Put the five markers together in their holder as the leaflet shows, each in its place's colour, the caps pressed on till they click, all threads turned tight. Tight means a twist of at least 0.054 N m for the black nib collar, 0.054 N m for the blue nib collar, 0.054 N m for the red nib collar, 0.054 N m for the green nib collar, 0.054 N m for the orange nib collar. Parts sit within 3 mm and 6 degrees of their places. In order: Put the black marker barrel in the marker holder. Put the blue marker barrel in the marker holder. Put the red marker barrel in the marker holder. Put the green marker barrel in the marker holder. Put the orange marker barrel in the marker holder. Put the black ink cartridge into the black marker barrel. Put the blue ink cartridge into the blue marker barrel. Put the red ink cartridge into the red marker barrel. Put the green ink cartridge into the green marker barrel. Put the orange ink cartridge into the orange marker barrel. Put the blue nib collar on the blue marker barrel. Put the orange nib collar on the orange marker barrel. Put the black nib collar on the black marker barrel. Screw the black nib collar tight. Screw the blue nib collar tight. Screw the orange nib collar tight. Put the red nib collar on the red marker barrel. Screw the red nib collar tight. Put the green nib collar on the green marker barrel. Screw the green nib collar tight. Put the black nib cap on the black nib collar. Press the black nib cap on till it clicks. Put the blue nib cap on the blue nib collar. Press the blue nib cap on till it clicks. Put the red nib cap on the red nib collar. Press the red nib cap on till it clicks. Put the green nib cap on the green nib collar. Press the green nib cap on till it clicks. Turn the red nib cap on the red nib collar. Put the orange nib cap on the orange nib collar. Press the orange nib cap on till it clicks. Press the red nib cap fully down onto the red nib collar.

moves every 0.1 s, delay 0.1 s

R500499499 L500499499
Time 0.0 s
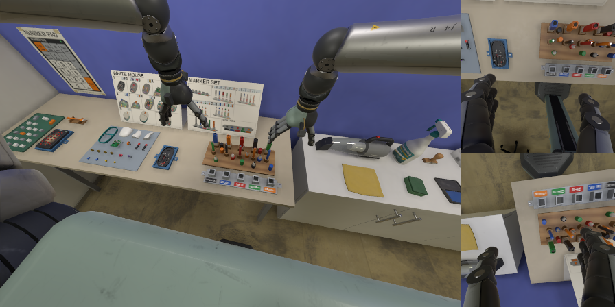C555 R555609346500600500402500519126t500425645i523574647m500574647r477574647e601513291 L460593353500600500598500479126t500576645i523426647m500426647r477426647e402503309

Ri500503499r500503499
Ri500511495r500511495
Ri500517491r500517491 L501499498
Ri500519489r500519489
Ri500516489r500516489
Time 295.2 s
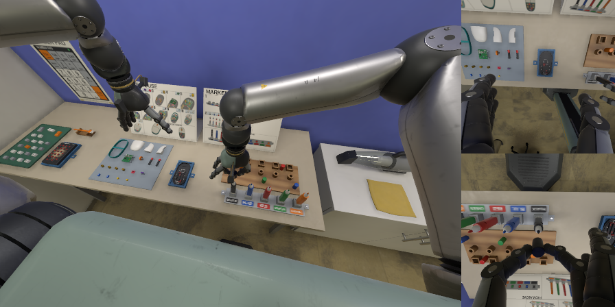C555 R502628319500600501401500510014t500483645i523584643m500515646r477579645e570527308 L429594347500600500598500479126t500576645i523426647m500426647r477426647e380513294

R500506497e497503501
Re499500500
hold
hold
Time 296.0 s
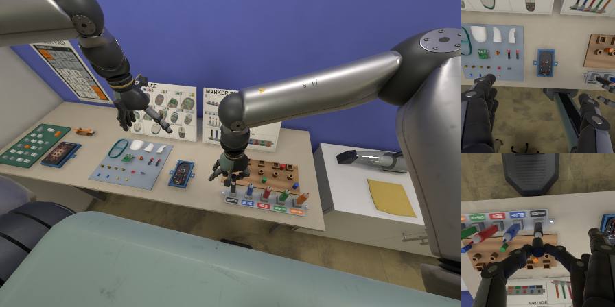C555 R502630317500600500401500515014t500483645i523584643m500515646r477579645e569528308 L429594347500600500598500479126t500576645i523426647m500426647r477426647e380512293

R501505499
R501505499
R501504499
R501505498
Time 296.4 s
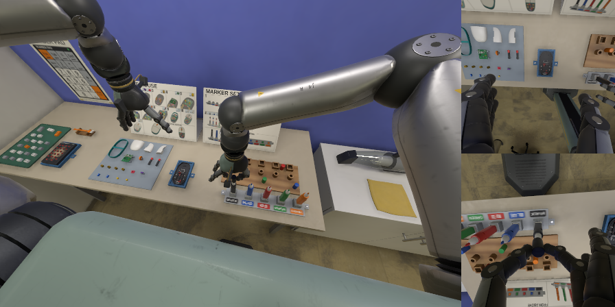C555 R502632317500600500401500515014t500483645i523584643m500515646r477579645e569529308 L429594347500600500598500479126t500576645i523426647m500426647r477426647e380512293

R500505498
R500505499
R501505499
R501505499
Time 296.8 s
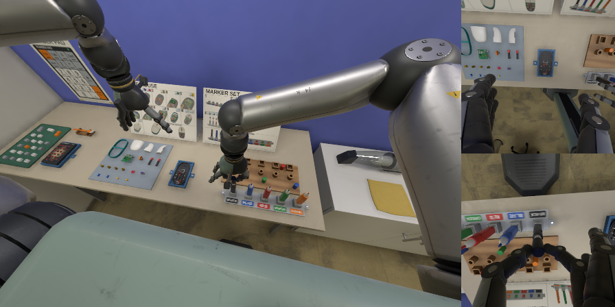C555 R502634317500600500401500515014t500483645i523584643m500515646r477579645e568531309 L429594347500600500598500479126t500576645i523426647m500426647r477426647e380512293

R501505499
R501505499
R501505499
R501505498
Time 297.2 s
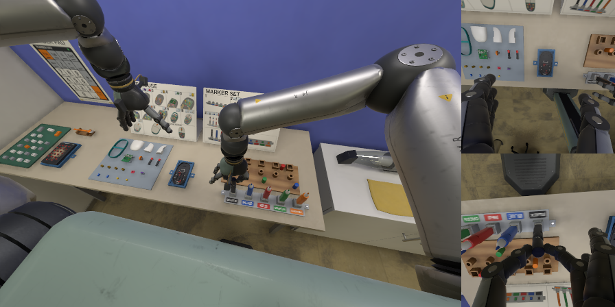C555 R502637317500600500401500515014t500483645i523584643m500515646r477579645e568533309 L429594347500600500598500479126t500576645i523426647m500426647r477426647e380512293

R501504498
R501502498
R501499499
hold
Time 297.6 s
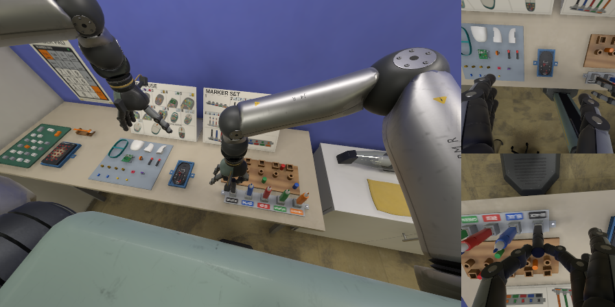C555 R502638317500600500401500515014t500483645i523584643m500515646r477579645e568534310 L429594347500600500598500479126t500576645i523426647m500426647r477426647e380512293

hold
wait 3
Rt500509497i500499500m500487495r500499500
Rt500504499m500494498
Rt500499500i500501500m500500501r500501500
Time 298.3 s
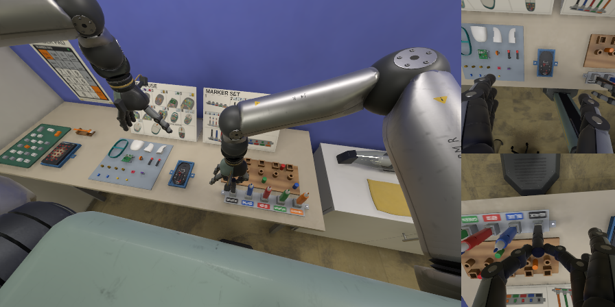C555 R502638317500600500401500515015t500483645i523583643m500515646r477579645e568534310 L429594347500600500598500479126t500576645i523426647m500426647r477426647e380512293

Rm500501500r500501500
Rt500499500
Rm500501499
Rt500498500i500499500m500502500
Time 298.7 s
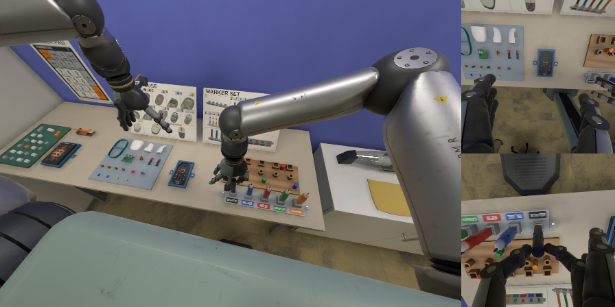C555 R502638317500600500401500515018t500481645i523585643m500517647r477579645e568534310 L429594347500600500598500479126t500576645i523426647m500426647r477426647e380512293

Rt500496500m500503500
hold
Rt500498500i500508495r500509495
Ri500512492r500516490
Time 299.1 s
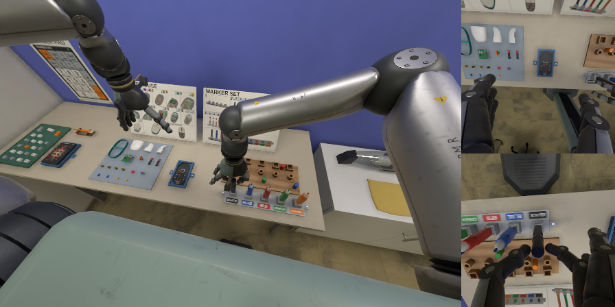C555 R502638317500600500401500515023t500478645i523583643m500519647r477579645e568534310 L429594347500600500598500479126t500576645i523426647m500426647r477426647e380512293

R501495498i500514490r500517489
R501491498i500510492r500513491
R500487499i500508493r500509493
R500486499t500502500i500506495m500499500r500506495
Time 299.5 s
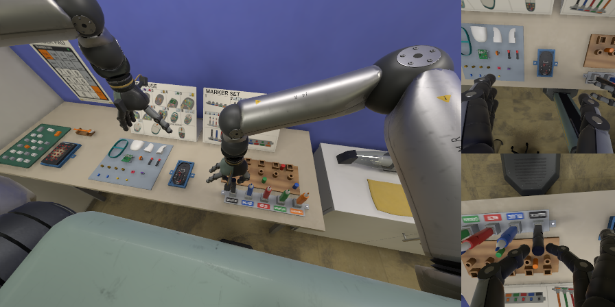C555 R502636317500600500401500515025t500478645i523597634m500520647r477597634e569533309 L429594347500600500598500479126t500576645i523426647m500426647r477426647e380512293

R500490499t500505500i500504497m500496500
R499495500501500500500t500506500m500495500
Rt500506500m500495500
Rt500506500m500495500
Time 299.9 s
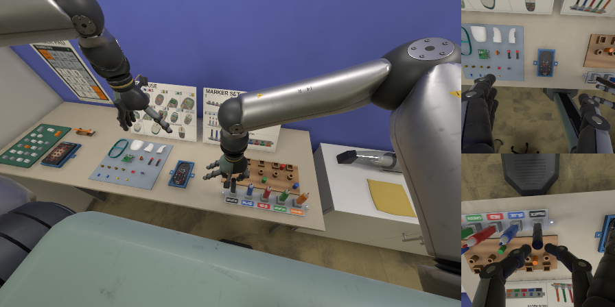C555 R501633317500600500401500515018t500481645i523603629m500517647r477602630e569530309 L429594347500600500598500479126t500576645i523426647m500426647r477426647e380512293

Rt500506500m500495500
Rt500506500m500495500
Rt500506500m500495500
Rt500506500m500495500
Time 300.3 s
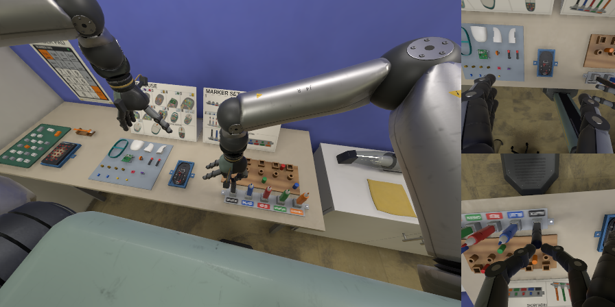C555 R501632317500600501401500515006t500488645i523603629m500511647r477603629e569530309 L429594347500600500598500479126t500576645i523426647m500426647r477426647e380512293

R501500498t500505500m500495500
R501502498t500502499m500497499
R501504499t500507497i500498502m500490496r500498501
R501505499t500505498i500494505m500494497r500494505
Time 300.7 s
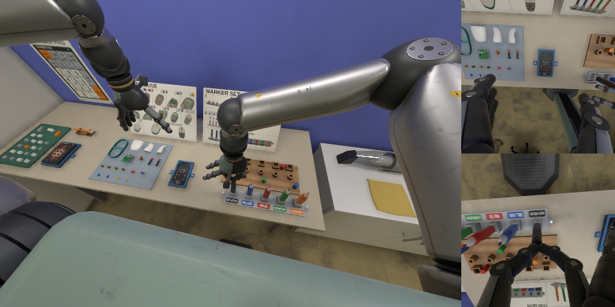C555 R501633317500600500401500515000t500492645i523603629m500508647r477603629e569531309 L429594347500600500598500479126t500576645i523426647m500426647r477426647e380512293

R501505499t500505498m500492497
R501507499t500510495i500495504m500484492r500494505
R501510499t500515492i500494505m500476487r500494505
R501511499i500494505r500493505
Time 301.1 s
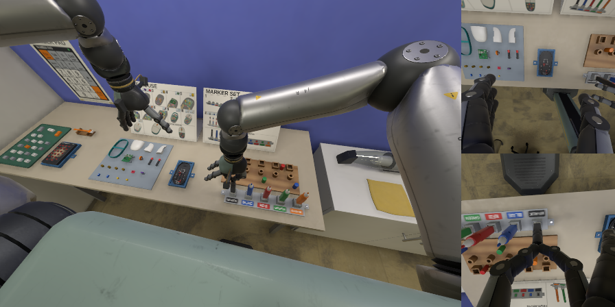C555 R501634318500600501401500515000t500494644i523597634m500507646r477597634e568532310 L429594347500600500598500479126t500576645i523426647m500426647r477426647e380513294

R501500500i500493505r500493505
R501499499i500496503r500496503
Rr500496503
Ri500498501r500498501
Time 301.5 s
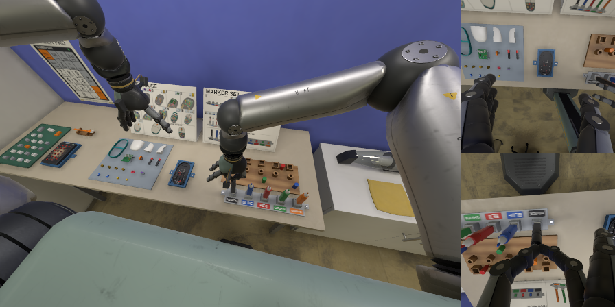C555 R501634318500600500401500515000t500495644i523590639m500506646r477590640e568532309 L429594348500600500598500479126t500576645i523426647m500426647r477426647e380512294

Ri500499501r500499500
Rr500501499
Ri500498501
R502499499i500498501
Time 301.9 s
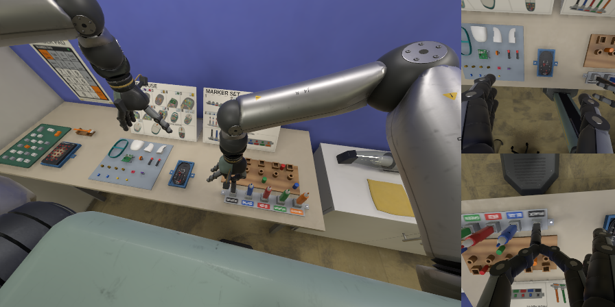C555 R501634317500600501401500515000t500495644i523589640m500506646r477584643e568532309 L429594347500600500598500479126t500576645i523426647m500426647r477426647e380512294

R502493499t500507496i500503498m500486492
R504486500499501500500t500492500i500510493m500503498r500510493
R513483503499503501500t500484501i500513490m500515500r500515489
R524486506500504501500t500483501i500511491m500516501r500515489e520485493
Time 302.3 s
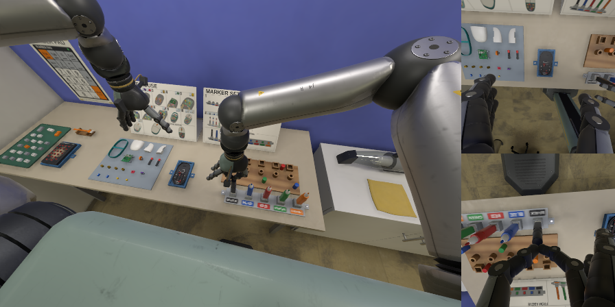C555 R502630318500600500401500516000t500491644i523593637m500508645r477587641e570530309 L429594347500600500598500479126t500576645i523426647m500426647r477426647e380512293

R536498511500506500500r500511492e525484491
R544509514500507500500e529496492
R549515513500508500500r500504497e535506492
R549517510500509500500r500504496e536510491
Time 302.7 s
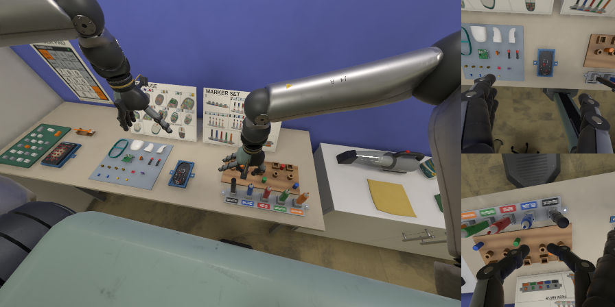C555 R521632324500600500404500527028t500477645i523602630m500522646r477599632e585526304 L429594347500600500598500479126t500576645i523426647m500426647r477426647e380513293

R549517507500509500500e537516490
R550516505500508500500r500504497
R550516502500508500500
R549517500500508499500r500503497
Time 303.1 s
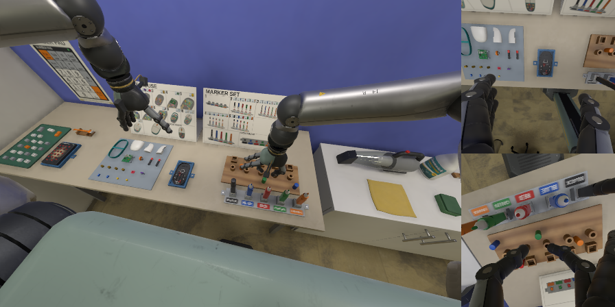C555 R539639327499600499407500537029t500476645i523602630m500522646r477601631e597531300 L429594347500600500598500479126t500576645i523426647m500426647r477426647e379513293

R550517498500509499500
R549516497501508500500
R550517495501508500500e531508477
R547518494500508500500e526508479
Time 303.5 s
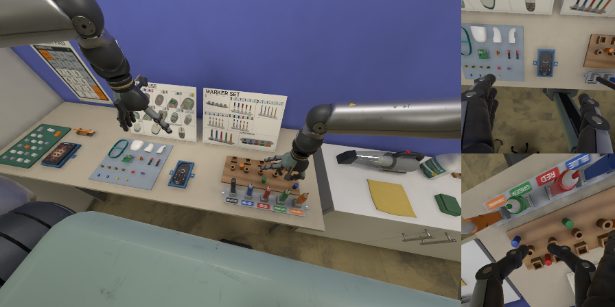C555 R563647327500600500413500550029t500476645i523602630m500522646r477603629e615537290 L429594347500600500598500479126t500576645i523426647m500426647r477426647e379513293

R539518495500507500500e519510484
R528518496500504500500e515515488
R516515497500502499500e507515495
R507511498
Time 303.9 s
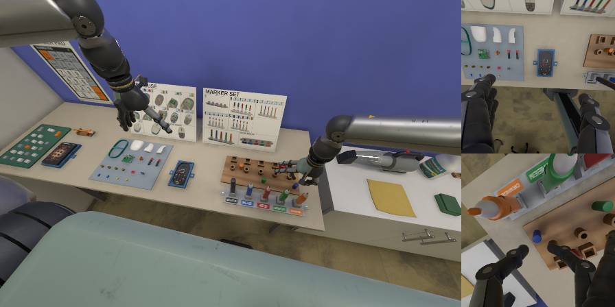C555 R575655326500600499417500556029t500476645i523602630m500522646r477603629e622542284 L429594347500600500598500479126t500576645i523426647m500426647r477426647e379513293

R501505499
hold
hold
hold
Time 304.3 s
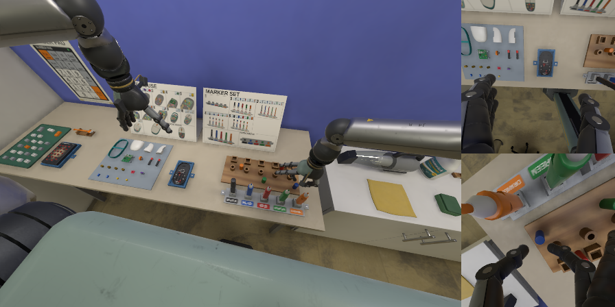C555 R576656326500600499417500556029t500476645i523602630m500522646r477603629e622543284 L429594347500600500598500479126t500576645i523426647m500426647r477426647e379513293

R499505500501501501500
R498511501
R499516501
R499518500
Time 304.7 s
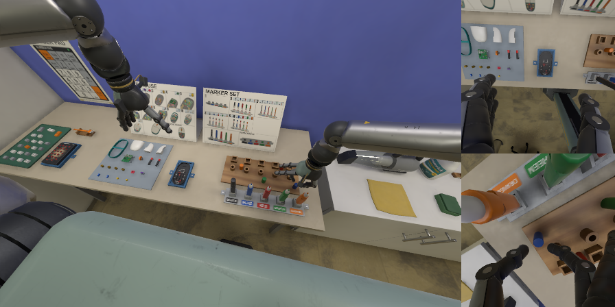C555 R575659326499600500418499557029t500476645i523602630m500522646r477603629e622545285 L429594347500600500598500479126t500576645i523426647m500426647r477426647e379513293

R500516499
R500510498
R500504499
hold
